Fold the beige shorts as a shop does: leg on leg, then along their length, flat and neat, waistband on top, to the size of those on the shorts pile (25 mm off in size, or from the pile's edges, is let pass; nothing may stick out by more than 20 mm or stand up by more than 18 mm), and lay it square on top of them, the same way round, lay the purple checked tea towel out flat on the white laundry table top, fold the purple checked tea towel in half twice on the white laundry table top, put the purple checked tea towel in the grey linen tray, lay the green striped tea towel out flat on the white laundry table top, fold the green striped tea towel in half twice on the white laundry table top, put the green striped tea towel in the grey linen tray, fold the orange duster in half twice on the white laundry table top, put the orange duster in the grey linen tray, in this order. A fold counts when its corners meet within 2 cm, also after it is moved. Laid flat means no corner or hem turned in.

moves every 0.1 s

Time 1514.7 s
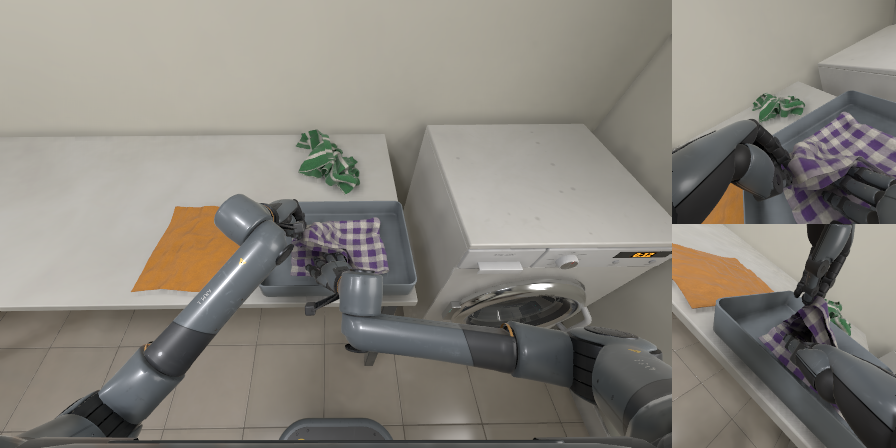C552 R497667327491599493476505597027t558603574i533641599m506652601r478644597e591605273 L480642356526597502493504400000t516458622i524443625m506448623r487449621e420619255 E500552

R512500500e510494499 L501502499
R511500500 L501502499
R511501501501500500500 L501502499
R511501500 L501502499
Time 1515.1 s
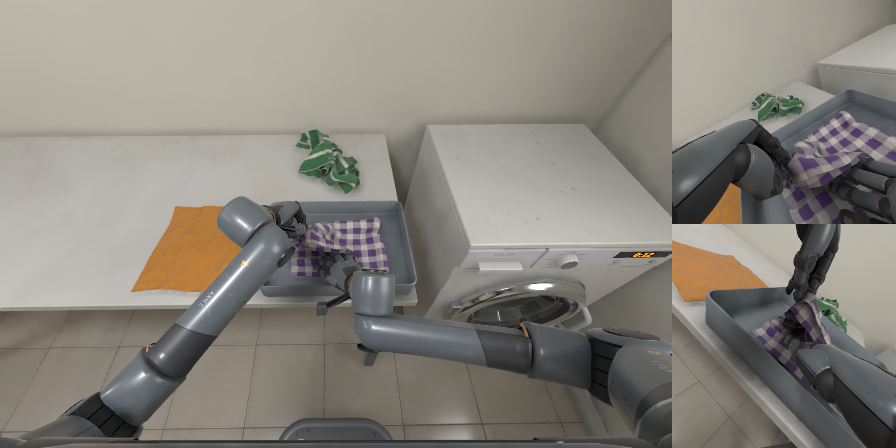C552 R502667328491599493476504597027t558603574i533641599m506652601r478644597e595603272 L480643356526597502493504400000t516458622i524443625m506448623r487449621e420619255 E500552

R512500500 L501502499
R511500501 L501503499
R509501501 L501502499
R506500500 L501501499
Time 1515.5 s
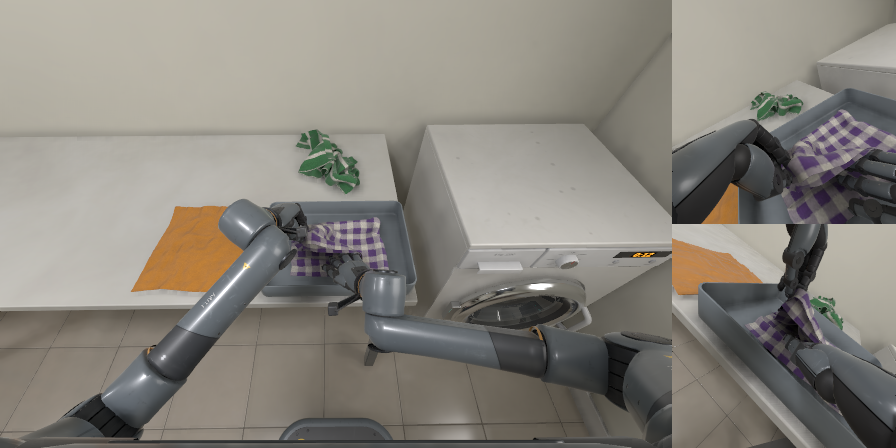C552 R506667328491599494476504597027t558603574i533641599m506652601r478644597e598602270 L480644355526597502493504400000t516458622i524443625m506448623r487449621e421619254 E500552

R505500500 L501501499
R503500500501500500500
hold
hold
